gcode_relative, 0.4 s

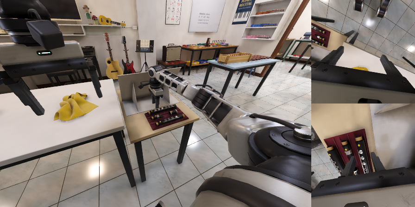R 548 -383 82, 0 0 -100, 97 -25 0, 46. L 403 -20 326, 0 0 -100, 0 100 0, 110. Base. Camera 110 -53 461, 66 -50 -57, -60 -80 0

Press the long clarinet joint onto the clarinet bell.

T1 G91 G1 X-2.2 Y3.1 Z-25.2
